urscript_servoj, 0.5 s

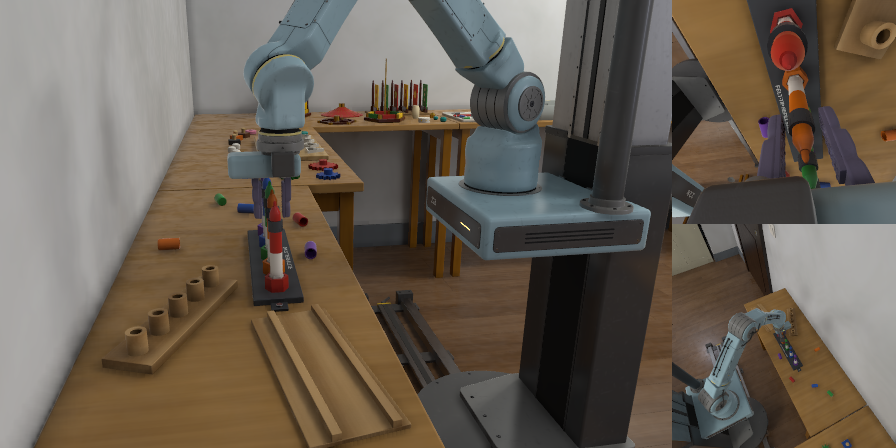R joints -22 41 9 99 -21 47 -68, 533 247 114, 0 0 -100, 100 1 0, 30. Torso joints 492. Base. Camera 595 1098 361, -16 -94 -30, -99 17 0
servoj([-0.3783, 0.7112, 0.1521, 1.7274, -0.3710, 0.8273, -1.1893])
rq_move(148)
set_torso([0.492])
set_base([0.000, 0.000, 0.0000])

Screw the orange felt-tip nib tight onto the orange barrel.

servoj([-0.2605, 0.7307, 0.3024, 1.7181, -0.5266, 0.8517, -1.7672])
rq_move(254)
set_base([0.000, 0.000, -0.0001])
